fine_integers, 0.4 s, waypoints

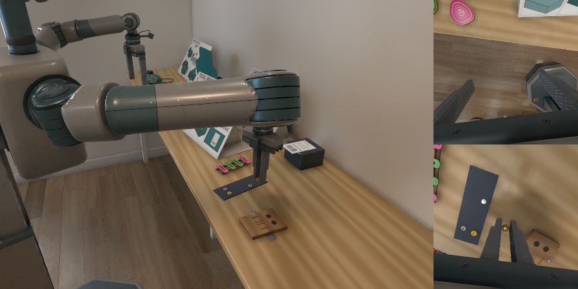R 598 -314 87, 1 0 -100, 11 -99 0, 16. L 539 459 255, 0 0 -100, 0 -100 0, 128. Base. Camera -47 -918 665, 54 70 -46, 79 -61 0
59824,-31385,8732,-31359,-1671,-130,1551,53893,45927,25504,31388,6,-29,12800,0,0,0

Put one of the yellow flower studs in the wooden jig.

55498,-40662,6523,-31406,166,-22,1441,53916,45889,25514,31402,7,-20,12800,-2,4,0
